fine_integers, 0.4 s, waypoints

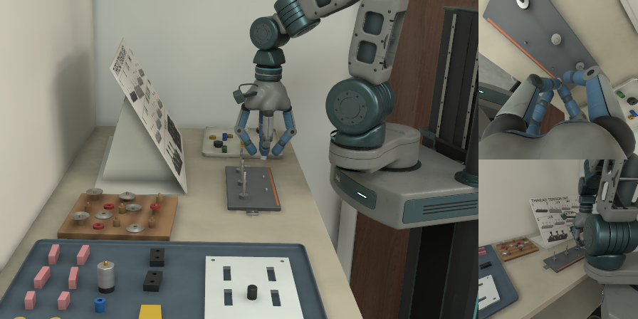R 333 -83 78, 0 0 -100, -29 -96 0, 0, tips 0 -6 156, 26 0 157, 0 10 157, -26 0 157. Base. Camera 873 1170 504, -34 -89 -32, -94 34 4
33321,-8310,7777,31036,-4583,-37,0,0,-649,15594,2592,0,15714,0,1008,15685,-2598,0,15714,0,0,0

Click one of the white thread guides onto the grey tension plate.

34061,-6517,5626,30983,-4921,-28,8,0,11,15218,2699,0,15714,0,-77,15101,-2702,0,15713,11,0,2
